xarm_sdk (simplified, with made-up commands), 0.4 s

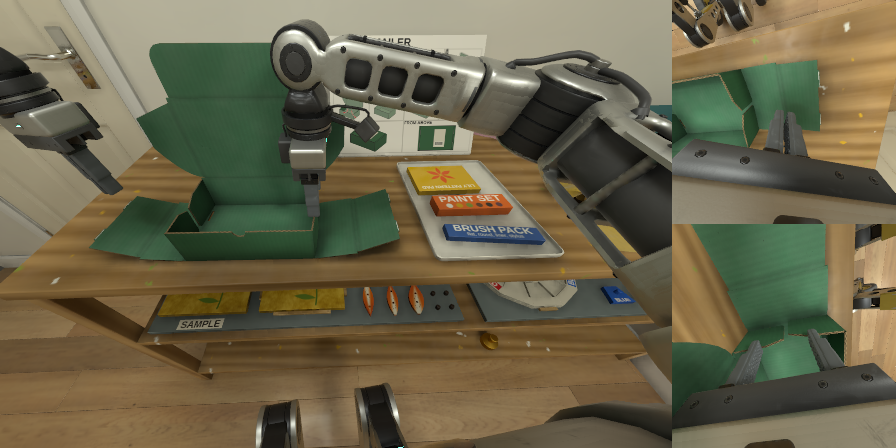R 443 -20 883, 1 1 -100, -99 12 -1, 64. L 472 314 923, -4 -12 -99, 49 86 -13, 4. Base. Head -8 46. Camera 118 -12 1143, 69 -10 -72, -15 -99 0
right.set_servo_cartesian([442.8, -20.1, 883.2, -179.3, 0.5, -96.9])
right.set_gripper_position(496)
left.set_servo_cartesian([471.9, 313.8, 922.6, -172.7, 1.3, 150.4])
left.set_gripper_position(30)
base.move(0.0, 0.0, 0.0)
head.move(-8.5, 46.1)

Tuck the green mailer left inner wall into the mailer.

right.set_servo_cartesian([442.0, -20.0, 867.4, -180.1, 0.0, -96.7])
right.set_gripper_position(516)
left.set_servo_cartesian([488.7, 392.3, 875.1, -168.1, 0.2, 172.7])
left.set_gripper_position(0)
